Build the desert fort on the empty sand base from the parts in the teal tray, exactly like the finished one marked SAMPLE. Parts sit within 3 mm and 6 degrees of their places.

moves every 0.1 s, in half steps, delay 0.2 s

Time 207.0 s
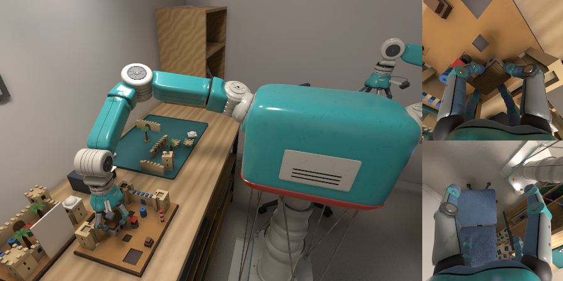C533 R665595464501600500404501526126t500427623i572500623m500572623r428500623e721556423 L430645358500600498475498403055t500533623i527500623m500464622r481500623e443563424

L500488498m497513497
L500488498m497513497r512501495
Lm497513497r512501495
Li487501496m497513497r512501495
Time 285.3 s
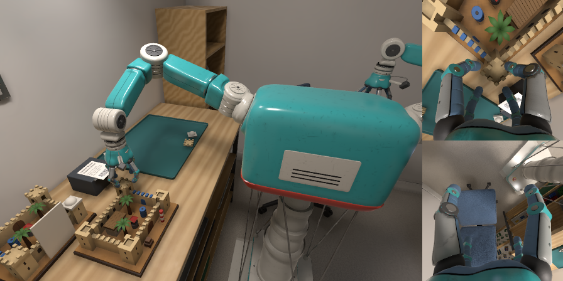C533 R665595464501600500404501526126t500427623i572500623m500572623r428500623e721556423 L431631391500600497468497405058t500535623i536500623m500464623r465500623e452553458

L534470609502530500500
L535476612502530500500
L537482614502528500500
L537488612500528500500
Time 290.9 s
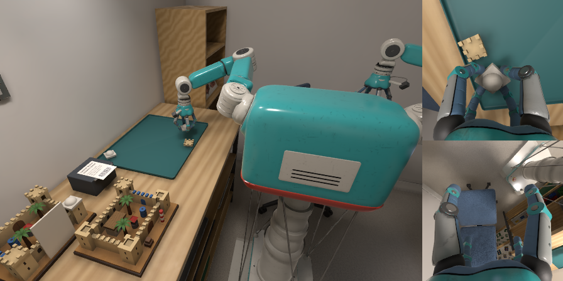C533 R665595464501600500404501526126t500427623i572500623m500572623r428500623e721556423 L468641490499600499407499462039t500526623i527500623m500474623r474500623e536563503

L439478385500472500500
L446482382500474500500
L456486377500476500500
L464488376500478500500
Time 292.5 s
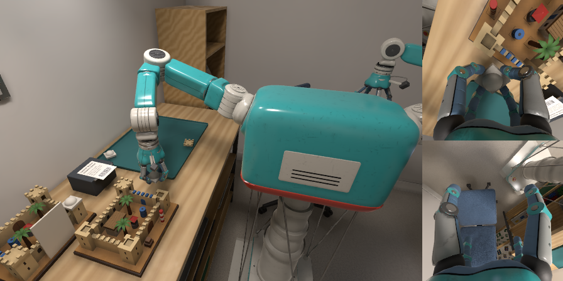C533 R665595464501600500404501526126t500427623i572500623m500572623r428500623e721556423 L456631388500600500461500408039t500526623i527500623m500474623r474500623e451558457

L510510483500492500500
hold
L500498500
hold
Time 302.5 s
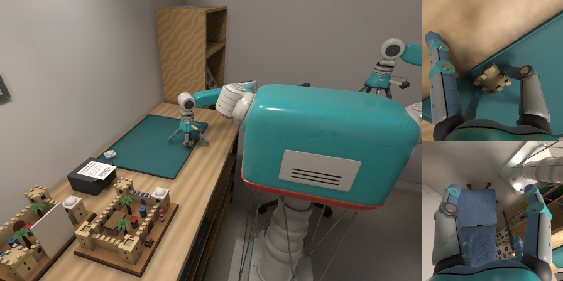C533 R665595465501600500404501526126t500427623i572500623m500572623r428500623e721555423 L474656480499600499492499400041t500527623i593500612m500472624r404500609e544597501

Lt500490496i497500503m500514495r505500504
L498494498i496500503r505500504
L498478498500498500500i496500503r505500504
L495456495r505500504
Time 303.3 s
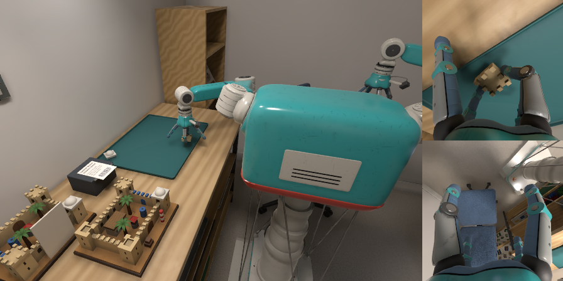C533 R665595465501600500404501526126t500427623i572500623m500572623r428500623e721555423 L471646476499600499498499400039t500526623i585500618m500474623r414500616e541593503

L429464400500472500500i494500503r506500503
L434472394500472500500
L443476386500472500500i495500503r505500502
L449480384500474500500
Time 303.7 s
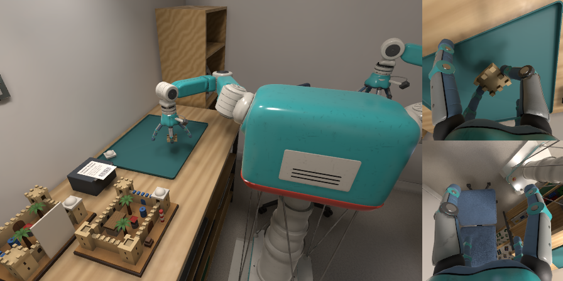C533 R665595465501600500404501526126t500427623i572500623m500572623r428500623e721555423 L457637457500600499519499402039t500526623i580500620m500474623r420500620e515588506

L458484380500474500500
L464486378500476500500
L474486374498476500500
L480486374498474500500
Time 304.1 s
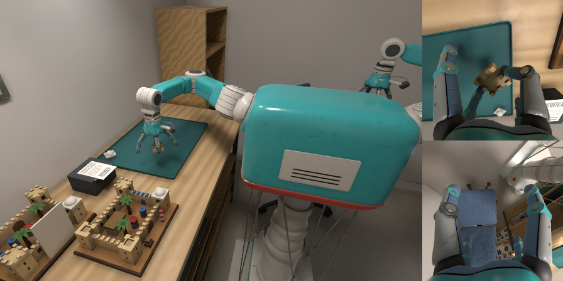C533 R665595465501600500404501526126t500427623i572500623m500572623r428500623e721555423 L447633432501600500537500407039t500526623i577500622m500474623r424500621e484586498

L488488373500472500500
L493490372500472500500
L500490373498472498500
L502488375498472498500
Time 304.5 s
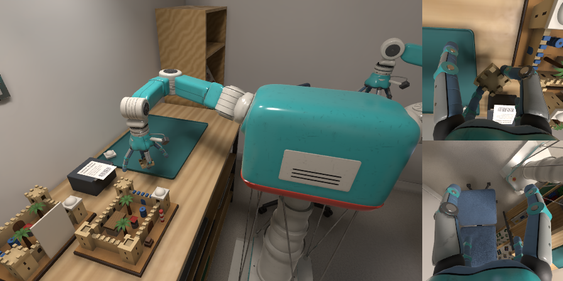C533 R665595465501600500404501526126t500427623i572500623m500572623r428500623e721555423 L444631405501600500555500416039t500526623i576500622m500474623r424500621e460580479

L506490376498470500500e458416376
L508492378498466500500e475410368
L512496377498464500500
L512496377498464498500
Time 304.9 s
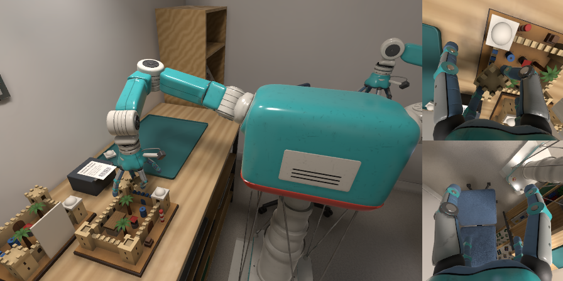C533 R665595464501600500404501526126t500427623i572500623m500572623r428500623e721555423 L445629378501600500572499430039t500526623i576500622m500474623r424500621e447566453

L511498380498462498500
L509500382498462498500
L508506392498462500500
L506510408498468500500
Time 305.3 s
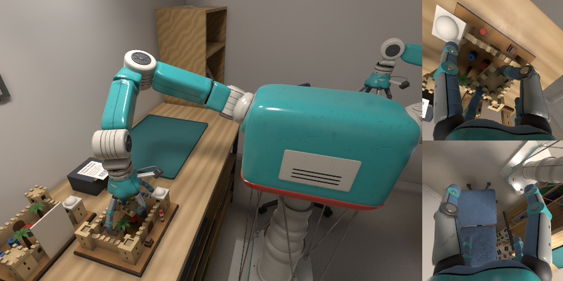C533 R665595464501600500404501526126t500427623i572500623m500572623r428500623e721555423 L448629352503600500588498453039t500526623i576500622m500474623r424500621e446553425

L504518441500478500500
L502522471500488500500
L499516492498496500500
hold
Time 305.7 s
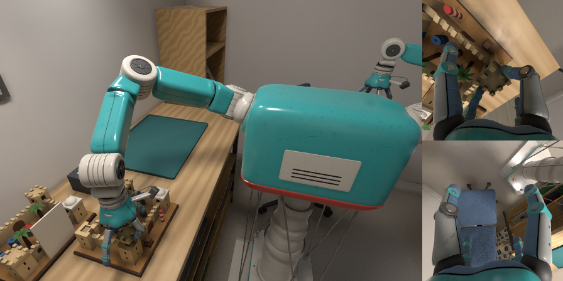C533 R665595464501600500404501526126t500427623i572500623m500572623r428500623e721555423 L450632336503600501596497471039t500526623i576500622m500474623r424500621e450553404

hold
L500498500
hold
hold
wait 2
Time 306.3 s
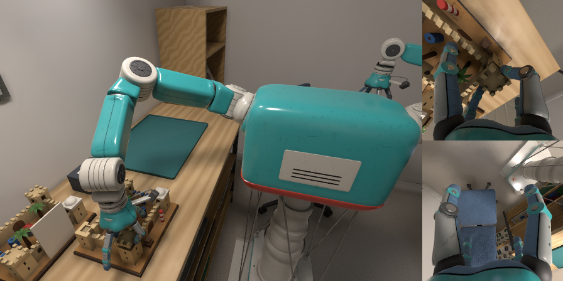C533 R665595464501600500404501526126t500427623i572500623m500572623r428500623e721555423 L450634335503600500596497472039t500526623i576500622m500474623r424500621e450553403

hold
L500504500
L502510500502500500500e498512496
L502514500e496516497
L500516500e496516497
L500510500
hold
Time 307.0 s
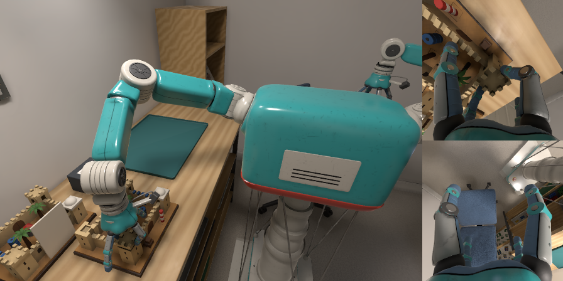C533 R665595464501600500404501526126t500427623i572500623m500572623r428500623e721555423 L450636335503600501596497472039t500526623i576500622m500474623r424500621e450555402

hold
hold
hold
L500500500t500493498m500510497
Lt500498499m500503499
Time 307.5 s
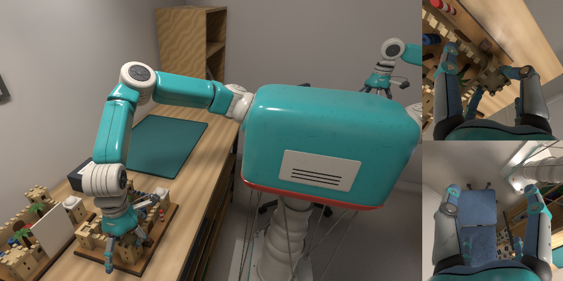C533 R665595464501600500404501526126t500427623i572500623m500572623r428500623e721555423 L450637335503600500596497472039t500526623i576500622m500474623r424500621e450556402

L500498500t500501500m500499500
Lt500502500m500498500
Lt500503500m500497500
Lt500504500m500496500
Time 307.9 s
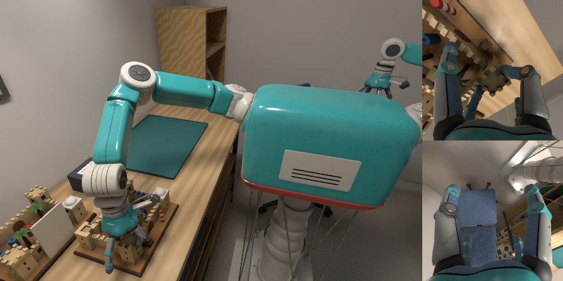C533 R665595464501600500404501526126t500427623i572500623m500572623r428500623e721555423 L450637335503600500596497472042t500528623i576500622m500472623r424500621e450556402

Lt500506500i510500494m500493500r491500495
Lt500505500i511500493r486500492
Li511500493
Lt500502500i511500492r488500492
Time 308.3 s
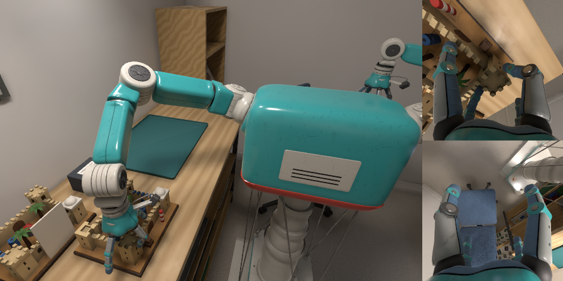C533 R665595464501600500404501526126t500427623i572500623m500572623r428500623e721555423 L450637335503600500596497472052t500533623i580500620m500468623r421500620e450556402

L500496500t500504500i510500493m500496500r492500494
L497480504500502500500t500512500i507500495m500488500
L490462517500504500500t500520500i505500496m500480500r496500497
L476448547500506500500t500518500m500482500
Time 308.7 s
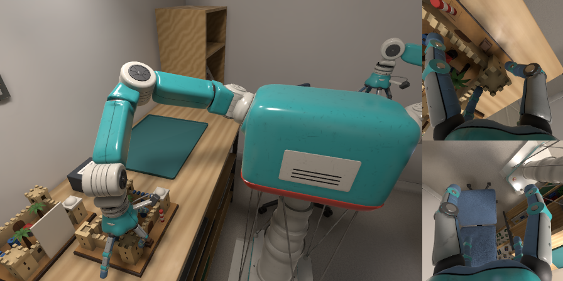C533 R665595464501600500404501526126t500427623i572500623m500572623r428500623e721555423 L450637335503600501596497472060t500537623i593500611m500463623r407500611e450556402

L461444576500510500500
L452450597500514500500
L445460608500516500500
L444470612502516500500
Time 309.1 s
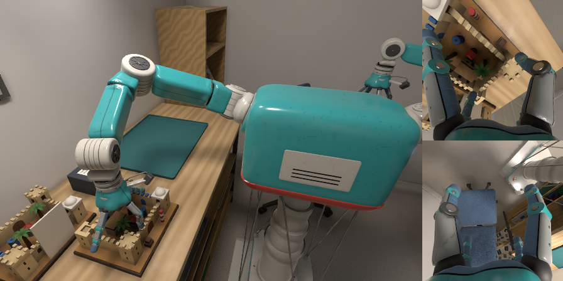C533 R665595464501600500404501526126t500427623i572500623m500572623r428500623e721555423 L443626347503600500594497466098t500556623i596500609m500445623r403500608e447554414

L444478612502516502500m500499500
L442484612500516502500
L442486614500516500500
L442490614500516500500
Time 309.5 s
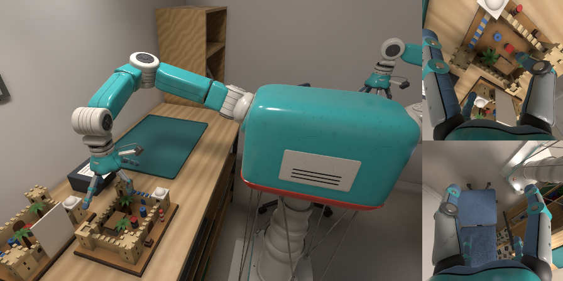C533 R665595464501600500404501526126t500427623i572500623m500572623r428500623e721555423 L431621371502600499589498455099t500557623i596500608m500444623r404500608e445557439

L442494614502516502500e522534580
L442498612502516502500e526534573
L442500612500516502500e529524565
L440504615500516502500e527516553
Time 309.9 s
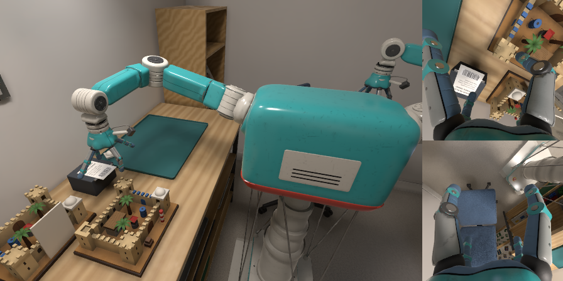C533 R665595464501600500404501526126t500427623i572500623m500572623r428500623e721555423 L418619396501600499583498445100t500557623i596500608m500444623r404500608e449564459

L442506614500516500500
L442510614500516500500
L442516614500516502500
L442522612500516502500
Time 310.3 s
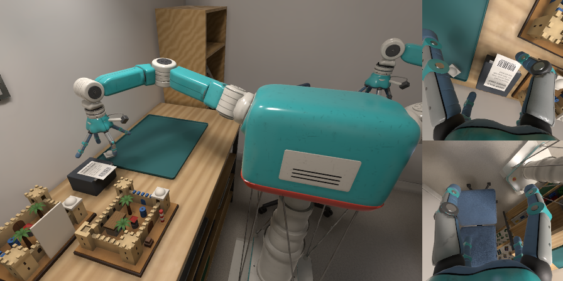C533 R665595464501600500404501526126t500427623i572500623m500572623r428500623e721555423 L405620420501600498576498435100t500557623i596500608m500444623r404500608e455568471

L443528608500516502500
L450538597500514502500
L458544582500512502500
L472544552
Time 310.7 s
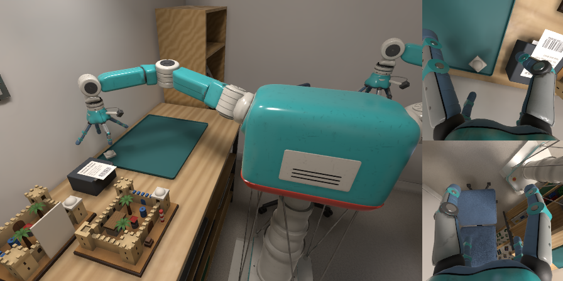C533 R665595464501600500404501526126t500427623i572500623m500572623r428500623e721555423 L392626444500600497568498427100t500557623i596500608m500444623r404500608e458571476

L487536524
L495520507502502500500
hold
hold
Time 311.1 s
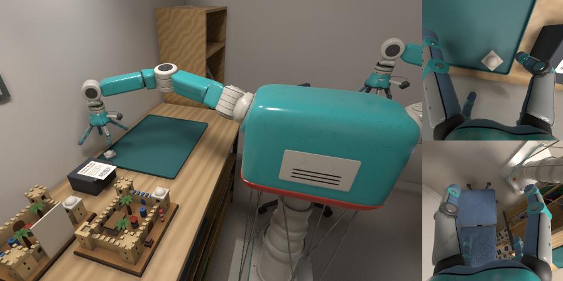C533 R665595464501600500404501526126t500427623i572500623m500572623r428500623e721555423 L387635454499600497565498424100t500557623i596500608m500444623r404500608e457575475

hold
hold
hold
Lt500501500i499500501m500499500r501500501
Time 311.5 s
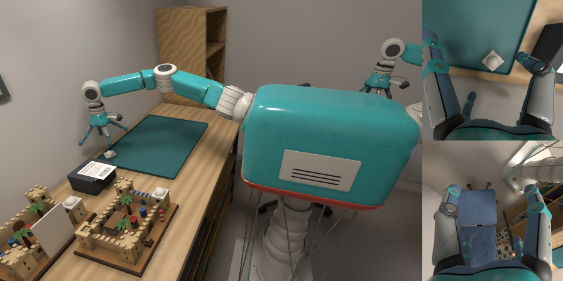C533 R665595464501600500404501526126t500427623i572500623m500572623r428500623e721555423 L387636454499600498564499423100t500557623i596500608m500444623r404500608e457575475

Lt500505501i493500505m500495500r507500505
Lt500509501i485500510m500489500r515500510
Lt500513500i480500513m500486500r520500512
Lt500509500i483500510m500488500r517500510
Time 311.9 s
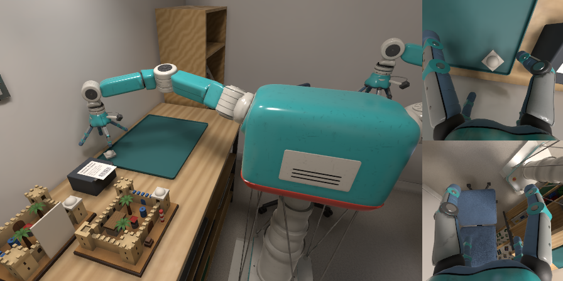C533 R665595464501600500404501526126t500427623i572500623m500572623r428500623e721555423 L387635454499600498564499423105t500560624i593500611m500441624r407500612e457575475

Lt500507499
Li494500503m500498500
hold
hold
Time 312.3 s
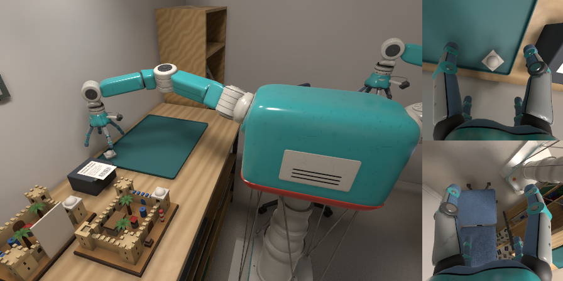C533 R665595464501600500404501526126t500427623i572500623m500572623r428500623e721555423 L387635454499600498564499423126t500572623i575500622m500427623r425500623e457575475

Lt500491500i491500500m500508500r509500500
Lt500488500i487500500m500512500r512500500
Lt500488500
Lt500491500i490500499m500509499r510500499
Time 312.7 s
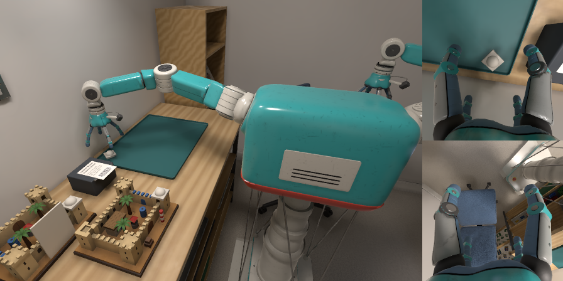C533 R665595464501600500404501526126t500427623i572500623m500572623r428500623e721555423 L387635454499600498564499423123t500568623i568500624m500432624r432500624e457575475

Lt500494500i489500500m500510500r510500500
Lt500495500i488500500m500510500r511500500
Lt500495500i488500500m500511500r512500500
Lt500494500i488500500m500511500r511500500
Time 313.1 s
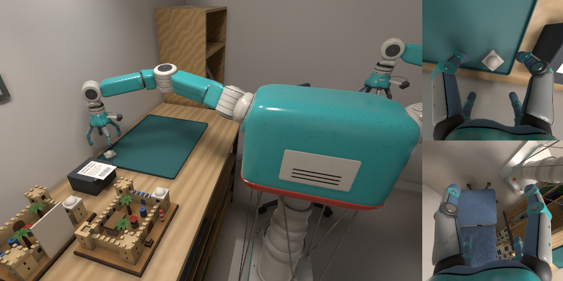C533 R665595464501600500404501526126t500427623i572500623m500572623r428500623e721555423 L387635454499600498564499423098t500556623i555500623m500445624r445500623e457575475

Lt500493500i488500500m500511500r511500500
Lt500492500i488500500m500511500r512500500
Lt500492500i488500500m500512500r512500500
Lt500492500i495500500m500512500r511500500
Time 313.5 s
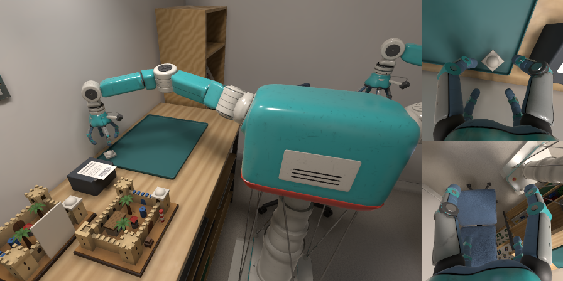C533 R665595464501600500404501526126t500427623i572500623m500572623r428500623e721555423 L387635454499600498564499423079t500549623i541500623m500457624r457500623e457575475

Lt500489500i495500500m500506500r506500500
Lt500488500i496500500m500505500r505500500
Lt500499499i497500499m500504499r503500499
Lt500496499i490500498m500510498r509500498
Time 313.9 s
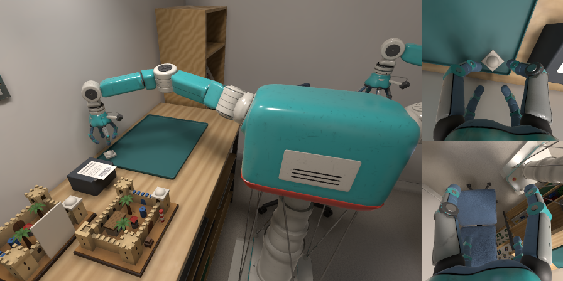C533 R665595464501600500404501526126t500427623i572500623m500572623r428500623e721555423 L387635454499600498564499423057t500538623i533500623m500468624r468500623e457575475

Lt500499500i499500500m500502500r502500500
Lt500493500i495500499m500505499r505500499
Lt500498501i503500501m500496501r497500501
Lt500499500i499500500m500500499r500500499
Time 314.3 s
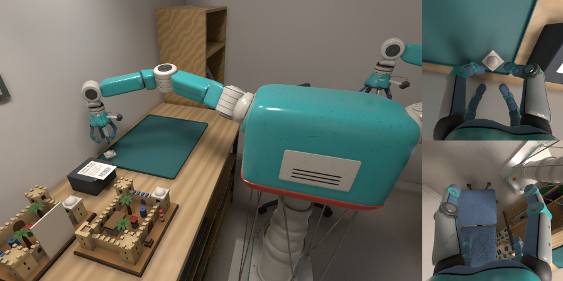C533 R665595464501600500404501526126t500427623i572500623m500572623r428500623e721555423 L387635454499600498564499423046t500533623i527500622m500474623r474500623e457575475

Lt500499500i503500501m500496501r496500501
Lm500498500
hold
Lm500499500r499500500
hold
L500506498
L502522498
L502544498
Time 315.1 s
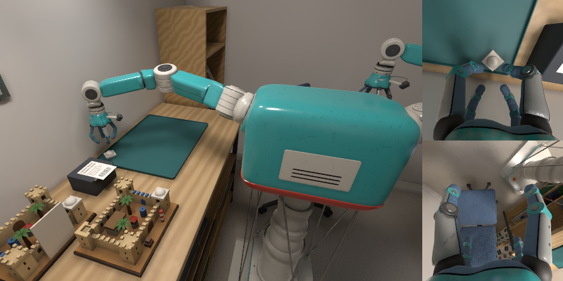C533 R665595464501600500404501526126t500427623i572500623m500572623r428500623e721555423 L387635454499600498564499423046t500530623i529500623m500471623r471500623e457575475

L500566498
L500566498
L500548500
L500528500t500495500i495500500m500505500r505500500e498524498
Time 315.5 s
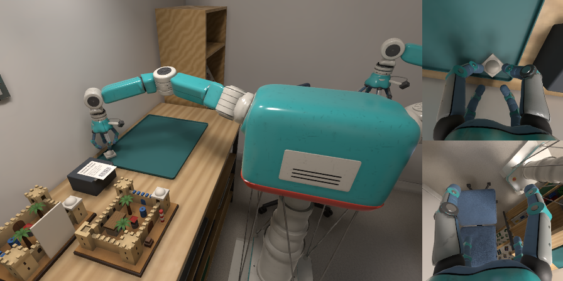C533 R665595464501600500404501526126t500427623i572500623m500572623r428500623e721555423 L387645454500600498564499423046t500530623i529500623m500471623r471500623e456579474

L500516500e502524502
L502508498t500495500i495500500r505500500e504516503
L500502498t500495500i495500500m500505500r505500500e502516502
Lt500495500i495500500m500505500r505500500
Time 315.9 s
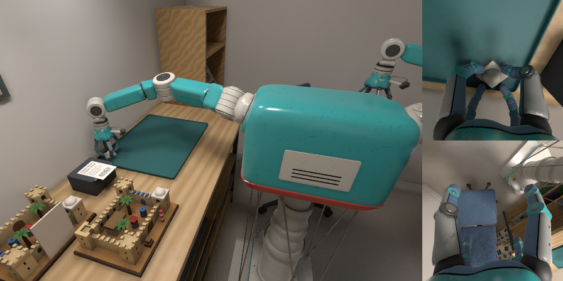C533 R665595464501600500404501526126t500427623i572500623m500572623r428500623e721556423 L387653454499600498564499423040t500527623i527500623m500474623r473500623e456584474

Lt500495500i499500500m500505500r505500500
L500500500t500495500i500500499m500505500r505500500
Lt500500499m500503500r500500499
Lt500496498i493500498m500506498r506500498
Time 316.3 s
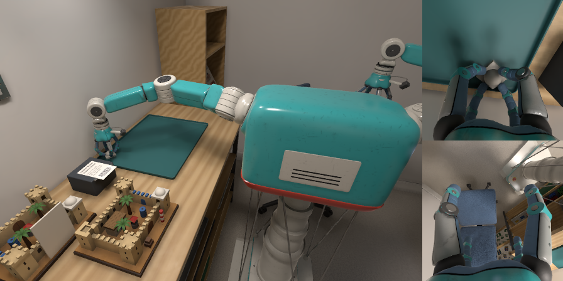C533 R665595464501600500404501526126t500427623i572500623m500572623r428500623e721556423 L387653454499600498564499423031t500522623i524500624m500478623r477500624e456586474

L500492500t500493496i488500496m500511495r511500495
L500472500t500490496i485500494m500515493r515500493
L516460502i485500494
L547466504
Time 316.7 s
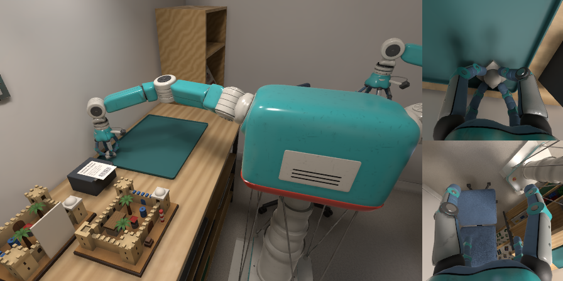C533 R665595464501600500404501526126t500427623i572500623m500572623r428500623e721556423 L387652454499600498564499423030t500521623i523500623m500478624r477500624e456586474

L562482508500500502500
L556496509
L537502505
L516502500
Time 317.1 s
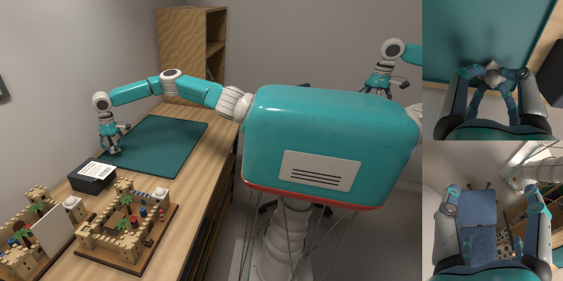C533 R665595464501600500404501526126t500427623i572500623m500572623r428500623e721556423 L395646455499600498564500423030t500521623i523500623m500478624r477500623e463581482

hold
hold
hold
L500504500
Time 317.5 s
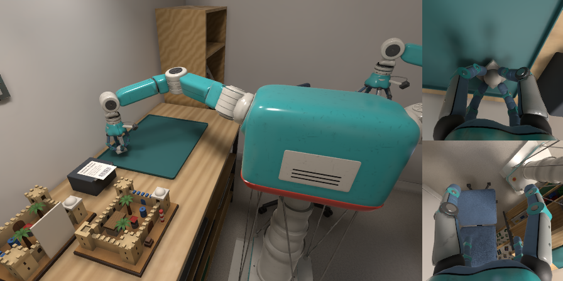C533 R665595464501600500404501526126t500427623i572500623m500572623r428500623e721556423 L400647456498600498564500423030t500521623i523500623m500478624r477500623e466581486

L498510500500500498500
L498518500
L500524498
L500520498
L500512500
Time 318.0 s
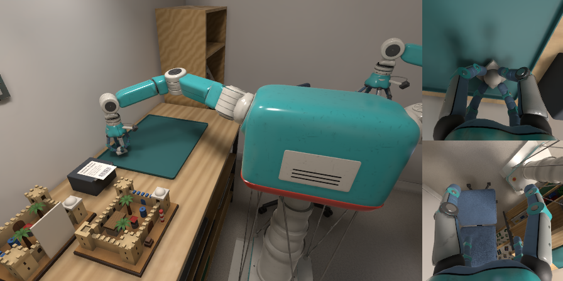C533 R665595464501600500404501526126t500427623i572500623m500572623r428500623e721556423 L400649456499600498564499423030t500521623i523500623m500478624r477500623e466582485

L500506500
hold
hold
hold
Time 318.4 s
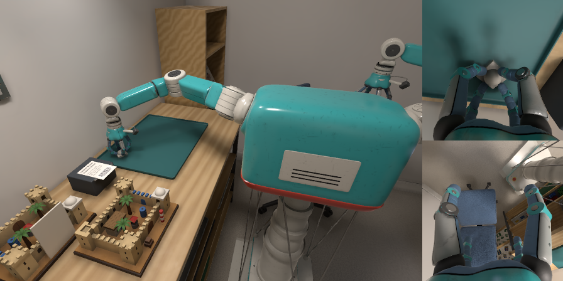C533 R665595464501600500404501526126t500427623i572500623m500572623r428500623e721556423 L400653456499600498564499423030t500521623i523500623m500478624r477500623e465583485

Lt500492496i487500494m500512494r513500494
Lt500499498i495500497m500504497r505500497
Lt500507500i505500499m500494499r495500499
Lt500510500i509500500m500490500r491500500
Lt500511501i510500501m500489501r490500501
Lt500506501i507500501m500493501r493500501
Lt500502500i503500500m500497500r497500500
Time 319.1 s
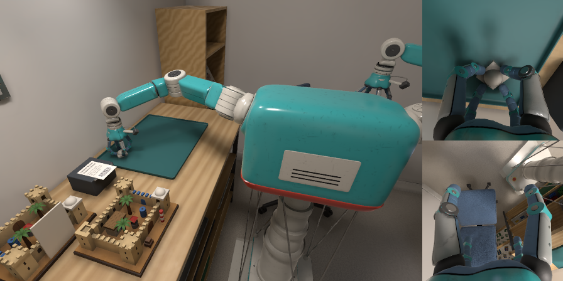C533 R665595464501600500404501526126t500427623i572500623m500572623r428500623e721556423 L400653456499600498564499423043t500528623i528500622m500472623r472500623e465584485

hold
L500488498t500503500i504500500m500496500r496500500
L500472498
L500448498t500503500m500497500r497500500
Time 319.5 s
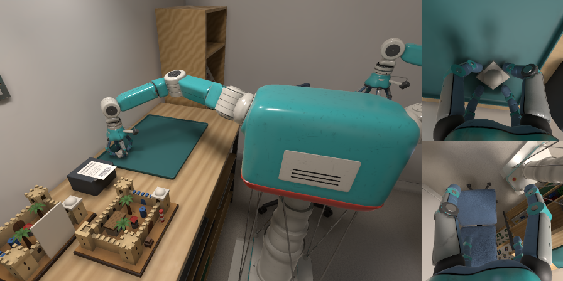C533 R665595464501600500404501526126t500427623i572500623m500572623r428500623e721556423 L400653456499600498564499423051t500532623i532500623m500468623r468500623e465584485

L500426498
L500426498
L502444498
L502466498
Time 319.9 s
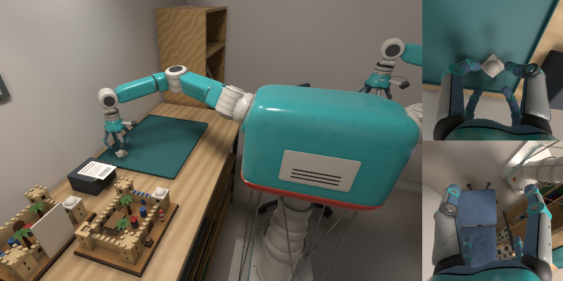C533 R665595464501600500404501526126t500427623i572500623m500572623r428500623e721556423 L400641456499600498564499423057t500535623i536500623m500465623r465500623e466579485

L500484498
hold
hold
L498512498
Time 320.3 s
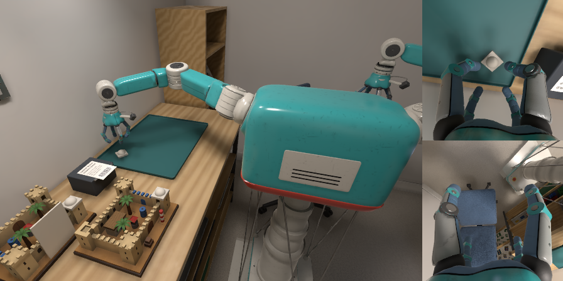C533 R665595464501600500404501526126t500427623i572500623m500572623r428500623e721556423 L400635456499600498564499423058t500535623i536500623m500464623r464500623e467576486

L498526500502500500500
L498542500
L500554498
L500562498
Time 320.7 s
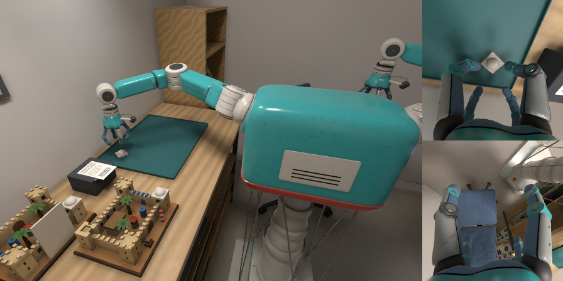C533 R665595464501600500404501526126t500427623i572500623m500572623r428500623e721556423 L400639456499600499564499423058t500535623i536500623m500464623r464500623e466577485

L500560500
L500546500
L502530500t500496500i496500500m500504500r504500500
L502516500t500495500i495500500m500505500r505500500
